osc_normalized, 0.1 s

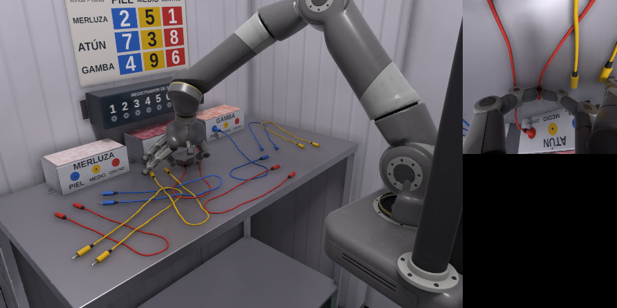R 671 214 10, 35 -9 -93, 39 92 5, 4, tips 0 -16 159, 30 120 161, 0 11 160, -30 120 161. Base. Camera -266 682 475, 76 -52 -39, -58 -82 -2

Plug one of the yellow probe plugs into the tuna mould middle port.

[-0.002, -0.001, 0.004, 0.000, 0.000, 0.000, 1.00, 0.000, 0.008, -0.003, 0.000, -0.013, 0.011, 0.000, 0.000, 0.000, 0.000, -0.018, 0.012, 0.000, 0.000, 0.000]
